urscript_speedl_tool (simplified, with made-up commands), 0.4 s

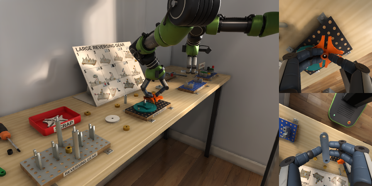R 249 223 890, 0 100 0, -16 0 -99, 13, tips 0 -16 129, 12 15 131, -12 15 130. L 74 321 817, -1 100 0, 99 1 13, 12, tips 0 15 129, 12 -14 130, -12 -14 131. Base. Camera 1177, 1 35 94, 100 -2 0

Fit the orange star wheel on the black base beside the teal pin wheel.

right: speedl(in_tool([0.000, 0.000, 0.000, 0.00, 0.00, 0.00]), a=5)
right: rq_move(255)
right: set_thumb([0.000, 0.000, 0.000])
right: set_index([0.000, -0.002, -0.003])
right: set_middle([0.000, 0.000, 0.000])
left: speedl(in_tool([0.003, -0.001, 0.004, -0.01, -0.01, 0.00]), a=5)
left: rq_move(255)
left: set_thumb([0.000, 0.000, 0.000])
left: set_index([0.000, 0.000, 0.000])
left: set_middle([0.000, 0.000, 0.000])
set_base([0.000, 0.000, 0.000])
